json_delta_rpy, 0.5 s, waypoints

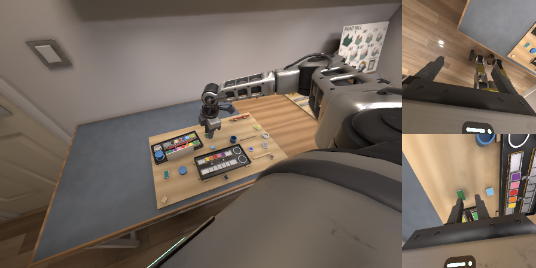R 417 -303 55, -1 0 -100, -97 23 1, 28. L 300 300 321, 0 0 -100, 0 -100 0, 110. Base. Head -34 50. Camera 104 -43 534, 53 -36 -77, -56 -83 0

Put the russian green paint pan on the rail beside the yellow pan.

{"right": {"position": {"x": 18.6, "y": -7.9, "z": -3.3}, "rotation": {"roll": -0.1, "pitch": -0.2, "yaw": 0.0}}, "left": {"position": {"x": -0.1, "y": 0.1, "z": -0.1}}, "base": {"forward": -0.1, "left": 0.0, "turn_left": 0.0}}
